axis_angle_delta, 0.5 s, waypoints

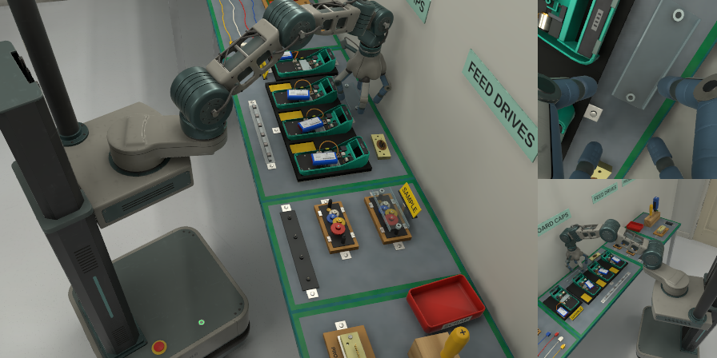R 722 -91 53, 0 0 -100, 76 -65 0, 84, tips 0 -56 157, 56 0 157, 0 47 158, -56 0 158. Base. Camera -206 -929 1021, 39 55 -74, 82 -57 1

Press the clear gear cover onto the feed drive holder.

position: 0.7 -0.1 1.3; rotation: -0.01 0.01 1.00 24.3; gripper: 10.1; thumb: 0.0 0.0 0.0; index: 0.1 0.0 0.0; middle: 0.0 1.8 -0.2; ring: 0.0 0.0 0.0
base: 0.0 0.0 0.1
